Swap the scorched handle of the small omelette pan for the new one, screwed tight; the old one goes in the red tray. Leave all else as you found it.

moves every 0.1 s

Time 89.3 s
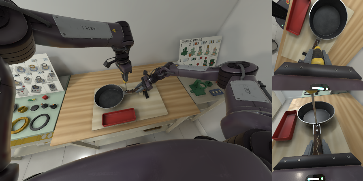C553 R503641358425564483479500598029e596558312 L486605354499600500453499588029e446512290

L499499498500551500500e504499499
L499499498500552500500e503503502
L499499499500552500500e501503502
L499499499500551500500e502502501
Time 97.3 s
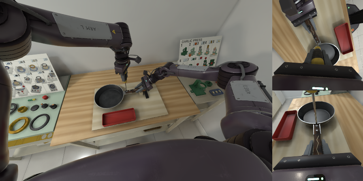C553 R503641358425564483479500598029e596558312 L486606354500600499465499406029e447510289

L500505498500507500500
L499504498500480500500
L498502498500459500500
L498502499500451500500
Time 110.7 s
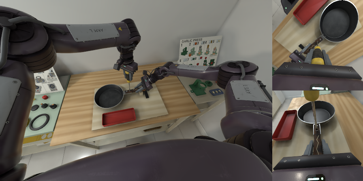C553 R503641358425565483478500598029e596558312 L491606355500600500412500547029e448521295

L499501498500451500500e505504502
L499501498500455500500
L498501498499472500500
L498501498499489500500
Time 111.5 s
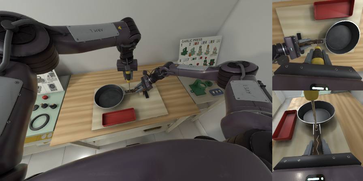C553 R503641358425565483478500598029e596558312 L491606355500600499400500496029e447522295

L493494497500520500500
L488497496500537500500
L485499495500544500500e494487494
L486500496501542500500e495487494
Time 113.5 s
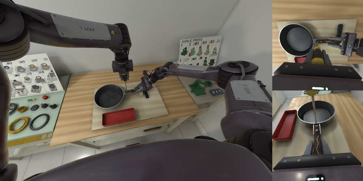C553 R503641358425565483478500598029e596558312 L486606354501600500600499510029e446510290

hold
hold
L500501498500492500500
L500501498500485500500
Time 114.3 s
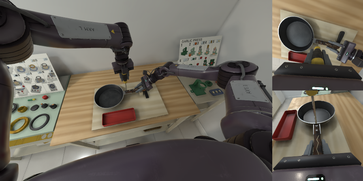C553 R503641358425565483478500598029e596558312 L486606354500600501592499539029e445512291

L499501499500482500500
L499501498500479500500
L499501498500468500500
L499501498500457500500
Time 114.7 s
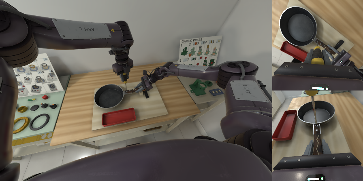C553 R503641358425565483478500598029e596558312 L486606354500600501569500572029e443515292

L499501498500452500500
L499501498500451499500
L498501498500450499500e500508504
L499501499500450500500e504505502
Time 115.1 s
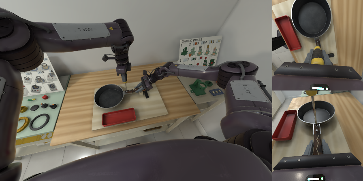C553 R503641358425565483478500598029e596558312 L486606354500600501503499600029e441519294

L499501498500450500500e505503502
L499501498500450500500e505501501
L499501498500451500500e505503502
L499501498500451500500e505504503
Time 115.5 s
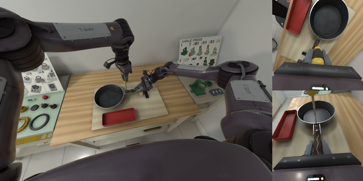C553 R503641358425565483478500598029e596558312 L486606354500600500435500576029e442519294

L499501498500450500500e505502502
L499501498500450500500e505503502
L500501498500451500500e505504502
L499501498500454500500
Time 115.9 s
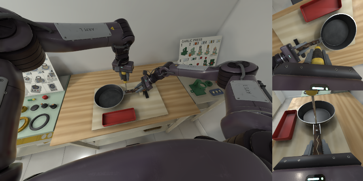C553 R503641358425565483478500598029e596558312 L486606354499600500401499513029e442519294

L499501498500471500500
L499501499499489500500
hold
L499501498500499500500
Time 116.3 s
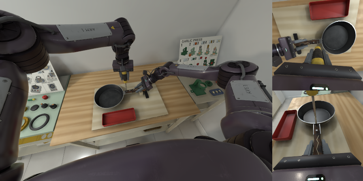C553 R503641358425565483478500598029e596558312 L486606354499600499400499496029e442521295

hold
L499499498
L499490498
L497479497501501500500e502485494
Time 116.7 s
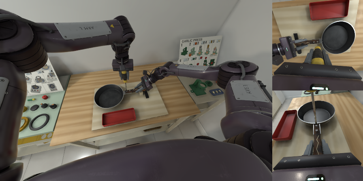C553 R503641357425564483478500598029e596558312 L486603354500600499400500496029e442520294

L487475496505509500500e486479489
L475477495510518499500e466479484
L463483495513526499500e450482478
L457486494516531499500e443485471
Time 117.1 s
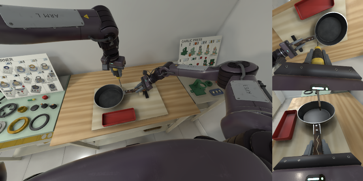C553 R503641358425565484478500598029e596558312 L473595352503599516404498527029e427511286

L457488493517532499500
L458488492517532501500
L458487492518532503500
L457486493519531505500
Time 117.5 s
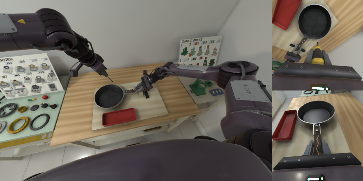C553 R503641358425565483478500598029e596558312 L455590350514591538428483567029e402509268

L457487493521530508500
R500498498 L458487493522529510500e456528453
R500493499 L458487493522528511500e458541452
R500488499 L460487493521526510500e466544452
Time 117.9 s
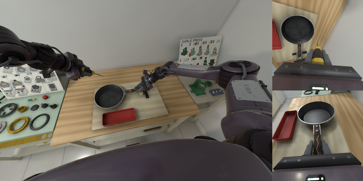C553 R503640358426565484479500598029e597557312 L439585347521580556461454580029e382521246

R500486499 L468490494516521508500
R500486499 L479493495511514506500
R501491499 L490496498506507504500
L498498499
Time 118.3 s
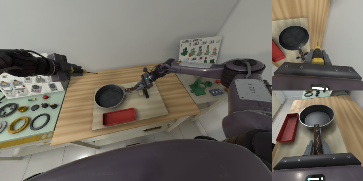C553 R503635358426565484478500598029e598555312 L429582346528571565485437576029e376532234

R502500500500500501500 L501499499501500500500
hold
L501499498
hold
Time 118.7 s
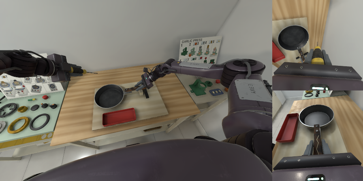C553 R503635358425564483478500598029e598555312 L429582346528571565484436576029e376532233

L501499499500501500500
hold
R501493499
R500483498
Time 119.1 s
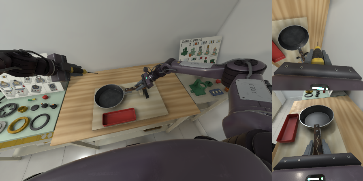C553 R503633358425564484479500598029e598555311 L429582346529571565485437576029e376532233

R496481491
R490489479
R485499468
R481506460
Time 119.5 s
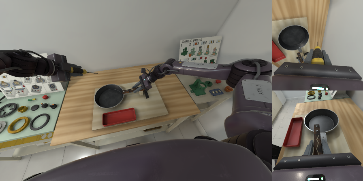C553 R498630348425564484478500598029e602554309 L429582346529571565485437576029e376532233

R479509457
R479510456
R479510456
R479510456500501500500
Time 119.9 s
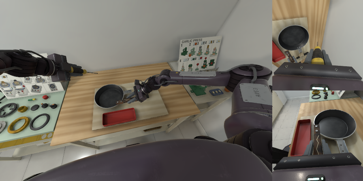C553 R488635329425564484479500598029e603558308 L429582346529571565485437576029e376532233

R479510457
R480510458
R483508464e490509505
R488506473e491505505
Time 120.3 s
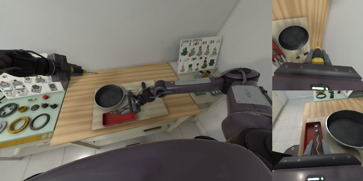C553 R480639312425565484479500598029e601563309 L429582346529571565485437576029e376532233

R493503483
L501498499
hold
R501499499
hold
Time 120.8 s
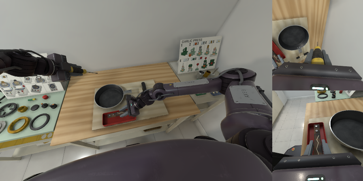C553 R479640310425564484479500598029e599564310 L429582346529571565485437576029e376532233

R501505498
R502515497500499500500
R502519497
R502517498
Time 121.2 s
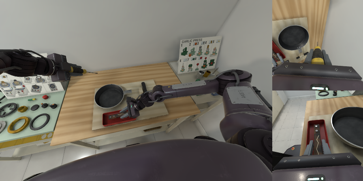C553 R479645309425564484478500598029e598566310 L429582346529571565485437576029e376532233

R502513498
R502510499
R501507499500499500513
hold
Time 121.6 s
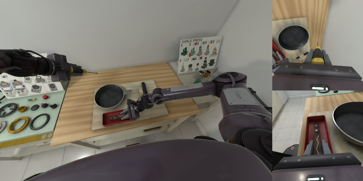C553 R479650309426565483478500598029e597569310 L429582346529571565485437576029e376532233

hold
hold
hold
hold
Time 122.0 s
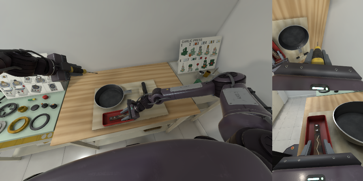C553 R479651309426565483478500597042e597569310 L429582346529571565485437576029e376532233

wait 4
R501499500
hold
hold
hold
R505486500
R510473501500501500500
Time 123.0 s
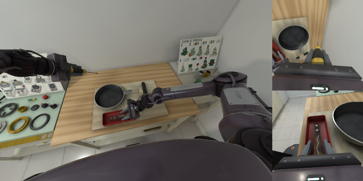C553 R480648309426565483478500597042e598567309 L429582346529571565485437576029e376532233

R512469503498503499500
R512472505494507497504
R511480510487513494500
R511489513481519491500
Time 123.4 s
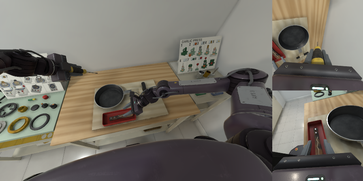C553 R485637312427567485490511599046e604561307 L429582346529571565485437576029e376532233

R511496516477524489500
R512500517475527488500
R512501517475529487500e494497505
R511501517476530487500e493496506
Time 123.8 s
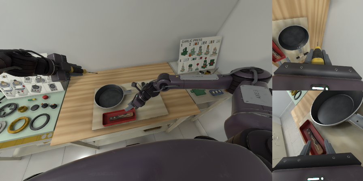C553 R490636319434574487532544584046e604560307 L429582346529571565485437576029e376532233

R511501517477530488500e494497505
R512501518477531489500
R512501518478532489500
R511501517479532488500
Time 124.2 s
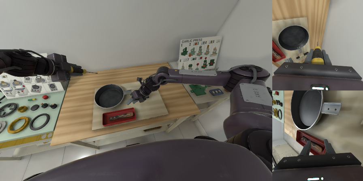C553 R494637327441580488568557547046e602559309 L429582346529571565485437576029e376532233

R511501517480533488500
R511501517481534489500
R512501517482534489500
R512501517483535489500
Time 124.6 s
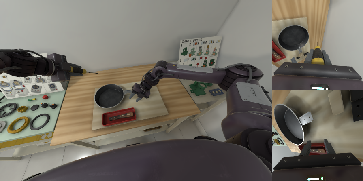C553 R500637336452587491587546482046e599560311 L429582346529571565485437576029e376532233

R512501517484536490500e488498508
R512501517484536490500
R512500517486536490500
R511500517487536490500
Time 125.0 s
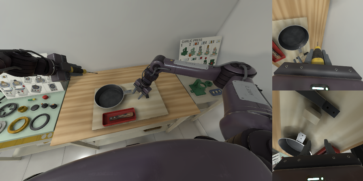C553 R504638344462592493567523430046e595559313 L429582346529571565485437576029e376532233

R512500517488537491500
R512501517489538491500
R512501517489538491500e486498507
R512500517490538491500e484490509
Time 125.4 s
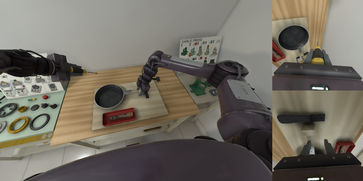C553 R509639352472596495519501402046e590560315 L429582346529571565485437576029e376532233

R512500517492538491500e484485509
R512500517493539491500e483483509
R512500517494539492500e482487509
R512499518495539492500e482488506
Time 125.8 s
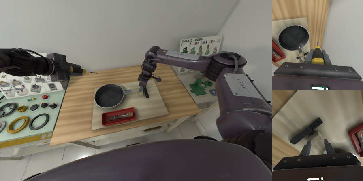C553 R514638359482598497467491406046e584553318 L429581346529571565485437576029e376532233

R512500518496539492500e480486508
R512501517497539493500e480487506 Le501499503
R512499517499539493500e481490505
R511499516499538493500e479491506
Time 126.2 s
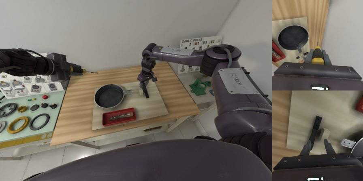C553 R519639367492600500419493442046e577547321 L429581346529571565485437576029e376531233

R510501511499531494500e479495504
R507499508500521496500e483498502
R504499504500511498500e491499502
hold
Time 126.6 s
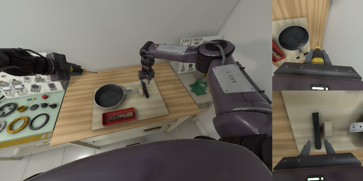C553 R522638372500600500402500479046e571545322 L429581346529571565485437576029e376531233

hold
hold
R501510499
R502520500500499500500
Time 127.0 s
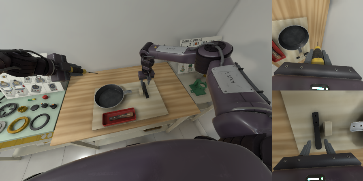C553 R522641372500600500402500480046e571546322 L429582346529571565485437576029e376532233

R502523500
R501520500500499500500
R501516499
R501510498
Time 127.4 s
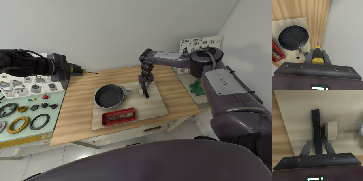C553 R522650373500600500402500478046e568552322 L429582346529571565485437576029e376532233

R501507499
R501506499
R501504499
hold
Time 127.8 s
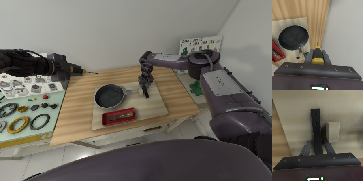C553 R522653373500600500402500478046e568553322 L429582346529571565485437576029e376532233

hold
R501499498500500500460
R501499498500500500460
R501499499500500500460
R502499499500500500460
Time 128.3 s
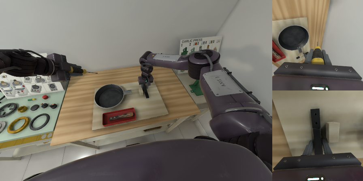C553 R522653373500600500402500478030e568553322 L429582346529571565485437576029e376532233

hold
hold
hold
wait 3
R501488499
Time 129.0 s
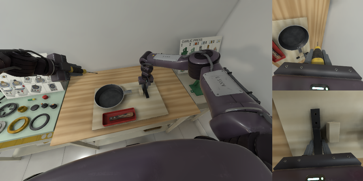C553 R522653373500600500402500478029e568553322 L429582346529571565485437576029e376532233

R500476499
R500469499501498501500
R501470498500494500500e501482500
R500476498500485500500
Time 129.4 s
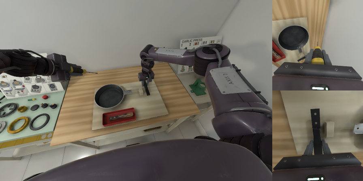C553 R522642373500600500403500474029e571547322 L429582346529571565485437576029e376532233

R498483498500476500500
R498491497500468500500
R497496496500463500500
R496498497500461500500e489492501
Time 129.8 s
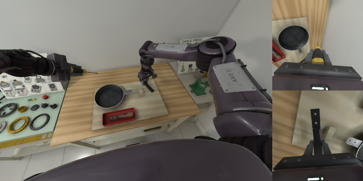C553 R521637372500600500425500434029e570542322 L429582346529571565485437576029e376532233

R496499496500460500500e489489500
R497499497500460500500
R497499496500460500500
R497499497500460500500
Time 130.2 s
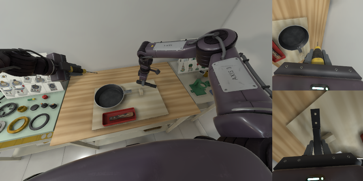C553 R519637371500600500470500405029e567537321 L429581346529571565485437576029e376532233

R497500497500460500500
R497499497500460500500e493499501
R497499496500460500500
R497500497500460500500e495503501
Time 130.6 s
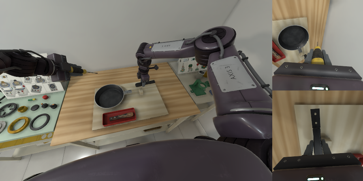C553 R517637370500600500530500405029e565535321 L429582346529571565485437576029e376532233

R497500497500460500500
R497499497500460500500e497501500
R496498496500459501500e496504501
R497499496500459500500e494503501
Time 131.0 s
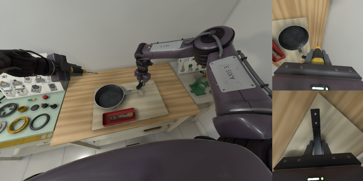C553 R515637369500600500584500446029e564536321 L429582346529571565485437576029e376532233

R497500497500460500500e493502501
R496499497500460500500
R496499496500460501500e494498500
R497499496500460501500e498501500
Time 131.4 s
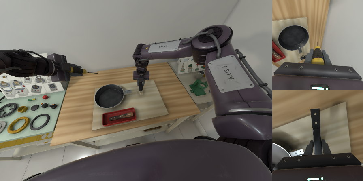C553 R513638368500600500600500497029e563535321 L429582346529571565485437576029e376532233

R498499497501460500500e497501500
R498499497500460500500e495503501
R496499497500460500500
R496499497500460500500e493503501
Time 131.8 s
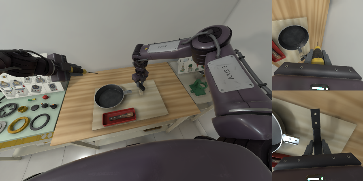C553 R511638367500600500583500556029e562535321 L429582346529571565485437576029e376532233

R497499497500459500500e495501500
R497499497500459500500e495501500
R497499496500460500500
R497499496500461501500e495503501
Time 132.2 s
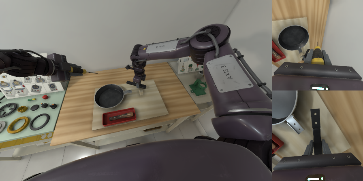C553 R509637366501600500528500596029e560534321 L429582346529571565485437576029e376532233

R497499497500462501500e495503501
R498500497500469500500
R499499498500478500500e495504501
R500499498500489500500
